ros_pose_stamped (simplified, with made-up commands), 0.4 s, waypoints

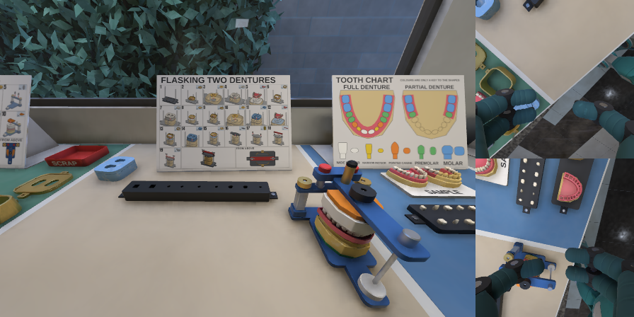R 330 -341 1039, 0 1 -100, -96 -27 0, 22, tips 0 -20 129, 12 19 131, -12 19 131. L 328 356 1040, 0 -1 -100, -74 -67 1, 39, tips 0 28 129, 12 -28 130, -12 -28 130. Base. Head 0 28. Camera 199 0 1068, 88 0 -47, 0 -100 0
right_pose: {position: {x: 0.3297, y: -0.3408, z: 1.0389}, orientation: {x: -0.796, y: 0.605, z: 0.003, w: 0.002}}
right_gripper: {position: 0.0222}
right_thumb: {thumb_x: 0.0000, thumb_y: -0.0199, thumb_z: 0.1291}
right_index: {index_x: 0.0115, index_y: 0.0193, index_z: 0.1309}
right_middle: {middle_x: -0.0115, middle_y: 0.0195, middle_z: 0.1309}
left_pose: {position: {x: 0.3279, y: 0.3559, z: 1.0395}, orientation: {x: 0.914, y: -0.406, z: 0.002, w: 0.006}}
left_gripper: {position: 0.0392}
left_thumb: {thumb_x: 0.0000, thumb_y: 0.0285, thumb_z: 0.1291}
left_index: {index_x: 0.0115, index_y: -0.0278, index_z: 0.1305}
left_middle: {middle_x: -0.0115, middle_y: -0.0278, middle_z: 0.1302}
base: {forward: 0.0000, left: 0.0000, turn_left: 0.000}
head: {pan: 0.000, tilt: 0.488}

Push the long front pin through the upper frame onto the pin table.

right_pose: {position: {x: 0.3327, y: -0.3609, z: 1.0379}, orientation: {x: -0.783, y: 0.622, z: 0.001, w: -0.002}}
right_gripper: {position: 0.0226}
right_thumb: {thumb_x: 0.0000, thumb_y: -0.0196, thumb_z: 0.1291}
right_index: {index_x: 0.0115, index_y: 0.0192, index_z: 0.1310}
right_middle: {middle_x: -0.0115, middle_y: 0.0194, middle_z: 0.1310}
left_pose: {position: {x: 0.3279, y: 0.3559, z: 1.0395}, orientation: {x: 0.914, y: -0.406, z: 0.001, w: 0.006}}
left_thumb: {thumb_x: 0.0000, thumb_y: 0.0287, thumb_z: 0.1291}
left_index: {index_x: 0.0115, index_y: -0.0280, index_z: 0.1304}
left_middle: {middle_x: -0.0115, middle_y: -0.0279, middle_z: 0.1301}
base: {forward: -0.0001, left: 0.0000, turn_left: 0.000}
